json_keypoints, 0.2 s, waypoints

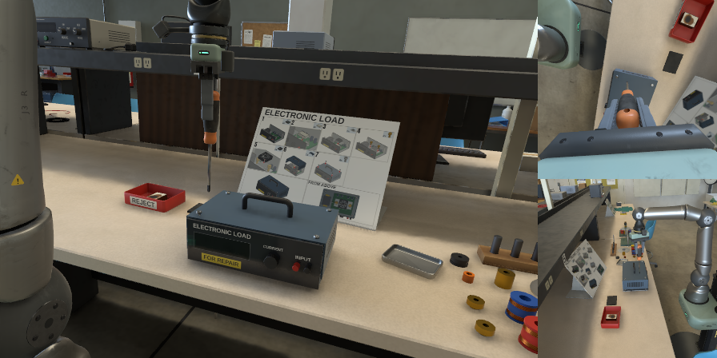R 427 -46 299, 0 0 -100, 95 31 0, 31. Base. Camera -194 -362 388, 91 28 -30, 31 -95 6
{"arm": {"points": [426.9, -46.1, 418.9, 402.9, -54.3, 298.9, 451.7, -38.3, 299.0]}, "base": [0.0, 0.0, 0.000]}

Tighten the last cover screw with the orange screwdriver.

{"arm": {"points": [406.4, -46.3, 419.2, 391.3, -60.9, 299.2, 421.3, -31.7, 299.1]}, "base": [-0.1, 0.0, 0.000]}
